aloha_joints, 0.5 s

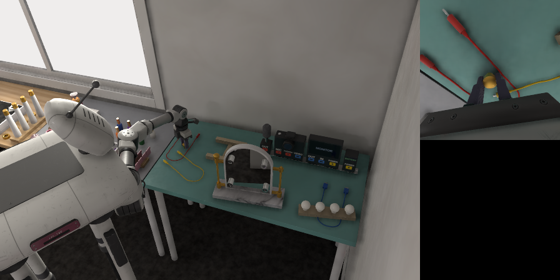R joints -70 89 104 57 83 78 12, 732 439 23, 0 -1 -100, 2 -100 1, 25. Torso joints 613. Base. Camera 17 -985 1415, 40 64 -66, 81 -58 -8
[-1.217, 1.549, 1.807, 0.992, 1.448, 1.363, 0.214, 0.23, 0.613, 0.000, 0.000, 0.000]

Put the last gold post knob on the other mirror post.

[-1.193, 1.634, 1.783, 1.098, 1.407, 1.431, -0.089, 0.16, 0.613, 0.000, 0.000, 0.000]
